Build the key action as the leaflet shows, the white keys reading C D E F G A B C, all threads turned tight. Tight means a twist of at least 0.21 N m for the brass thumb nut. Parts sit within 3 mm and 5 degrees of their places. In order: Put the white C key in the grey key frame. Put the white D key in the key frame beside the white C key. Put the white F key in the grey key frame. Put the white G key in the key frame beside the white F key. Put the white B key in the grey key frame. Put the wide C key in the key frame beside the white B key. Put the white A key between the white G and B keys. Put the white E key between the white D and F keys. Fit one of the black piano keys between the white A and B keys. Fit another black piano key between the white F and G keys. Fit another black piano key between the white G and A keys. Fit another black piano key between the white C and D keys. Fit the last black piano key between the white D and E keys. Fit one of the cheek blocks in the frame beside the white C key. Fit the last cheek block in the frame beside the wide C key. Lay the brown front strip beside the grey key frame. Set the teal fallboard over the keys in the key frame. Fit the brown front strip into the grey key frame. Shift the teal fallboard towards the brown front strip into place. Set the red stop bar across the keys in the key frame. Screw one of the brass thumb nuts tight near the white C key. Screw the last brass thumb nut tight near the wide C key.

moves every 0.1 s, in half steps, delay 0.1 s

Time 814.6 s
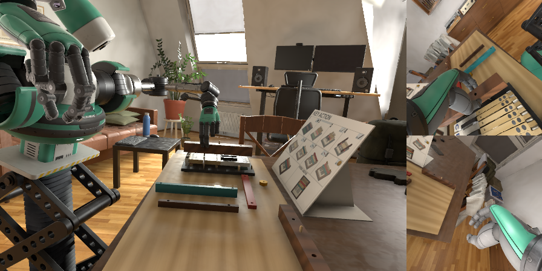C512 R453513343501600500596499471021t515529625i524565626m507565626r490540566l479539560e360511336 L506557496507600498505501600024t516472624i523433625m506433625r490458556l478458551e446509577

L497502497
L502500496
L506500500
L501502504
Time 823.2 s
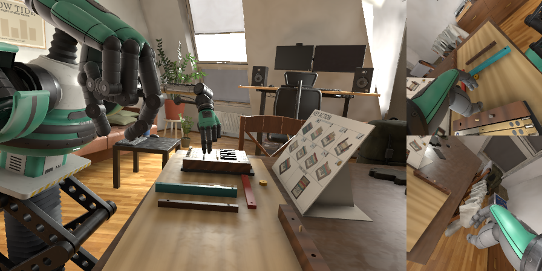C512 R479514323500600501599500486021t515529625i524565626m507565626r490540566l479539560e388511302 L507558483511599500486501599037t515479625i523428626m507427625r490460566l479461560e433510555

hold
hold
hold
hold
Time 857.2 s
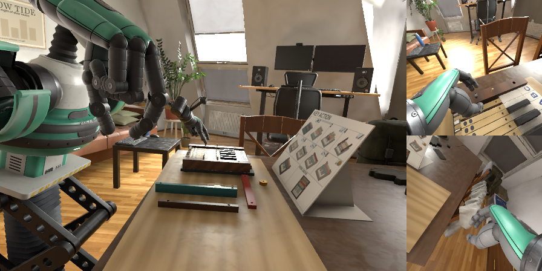C512 R479513323501600500599500486021t515529625i524565626m507565626r490540566l479539560e388511302 L506563550550587500492505400036t515481625i524429626m507431625r490458557l478458552e401524555

L499474411504562510500t500497500l501502505
L498494398505572512500t500498500r500500504l501501503e480502496
L497498394506576510500r500500502l500500503e485502498
L497498391508578509500r500500502l500500502e500496500
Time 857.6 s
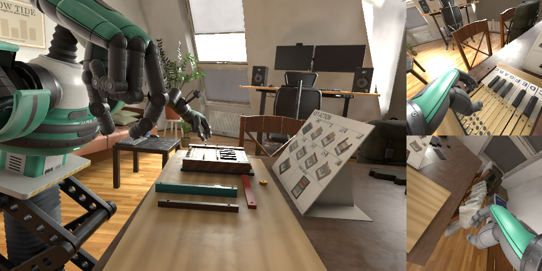C512 R479513323501600500599499486021t515529625i524565626m507565626r490540566l479539560e388511302 L505558531539590483450506413033t516477625i524429626m507430625r490459564l478460557e397524554

L499500389508578509500e515488505
L500498388509578508500r500501501e525486510
L499498387510578505500r500501501l501500501
L499500387511578504500
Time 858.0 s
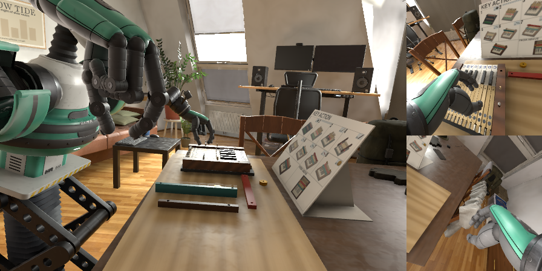C512 R479513323501600500599499486021t515529625i524565626m507565626r490540566l479539560e388511302 L505558509521594473413506451033t516477625i524429626m507430625r490460565l478460558e399522555

L499500387511578504500
L498500385513578502500l500501501
L498498385513578499500
L498500385511578498500
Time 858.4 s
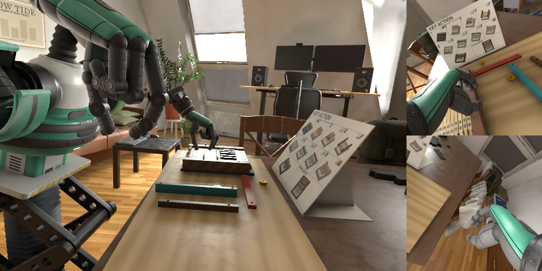C512 R479513323501600500599499486021t515529625i524565626m507565626r490540566l479539560e388511302 L504558486505597475400506504033t516477625i524429626m507430625r490460566l479461560e413516557

L498500385510578496500
L498500385510578494500
L496500386509578492500e616458465
L495500385509578492500e615458452
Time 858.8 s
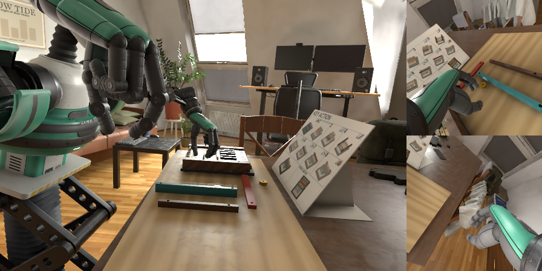C512 R479513323501600500599499486021t515529625i524565626m507565626r490540566l479539560e388511302 L504558463496598483417506555033t516477625i524429626m507430625r490460566l478461560e434510555

L496498386509576489500e613462441
L495500385506576489500e611472427
L496500386504576489500e603474418
L496508389502574487500
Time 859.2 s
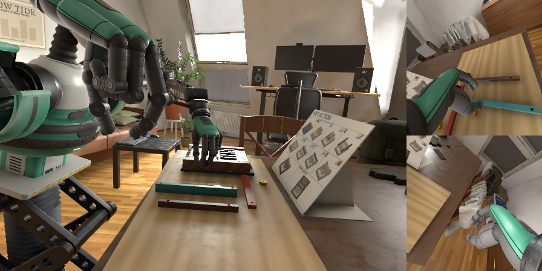C512 R479513323501600500599499486021t515529625i524565626m507565626r490540566l479539560e389511302 L503558440496600492457506590033t516477625i524429626m507430625r490460566l478461560e457502543

L495520398499570487500
L495546422499554490500
L499566450499534496500
L500568476499516498500
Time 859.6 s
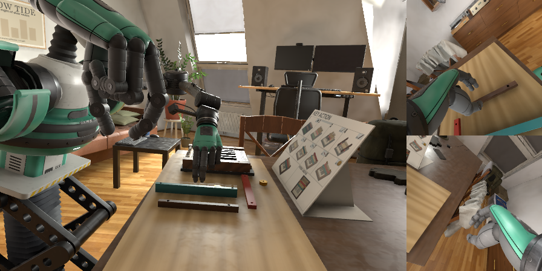C512 R479513323501600500599500486021t515529625i524565626m507565626r490540566l479539560e388511302 L503564422500600494499506600033t516477625i524429626m507430625r490460566l478461560e473503527

L499552493499504498500e511518485
L500528500
hold
hold
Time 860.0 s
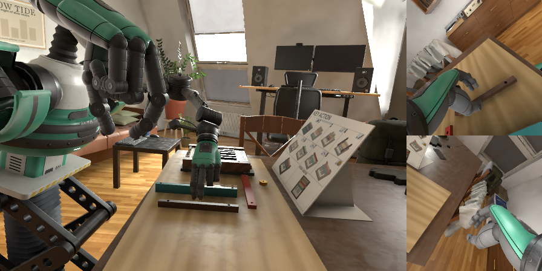C512 R479513323501600500599499486021t515529625i524565626m507565626r490540566l479539560e389511302 L503573420500600494503506600033t516477625i524429626m507430625r490460566l478461560e476507523

hold
L500504500t499498500i500502500m500501500
L501508502t499494500i500506500m500505500
L501510502
L501512502t500498500i500502500m500502500
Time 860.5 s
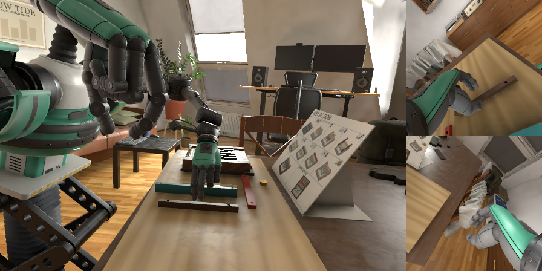C512 R479513323501600500599499486021t515529625i524565626m507565626r490540566l479539560e388511302 L503574420500600494503506600028t515475625i524432626m507431625r490460566l478461560e476507523

L501516502t501492498i499504499m500503499r500500499l500500499
L501520502t500499500i500501500m500502500r500499500
L500522500t500495498i500503499m500502499
L500522500t500502500i500499500m500500501r500500501l501500500
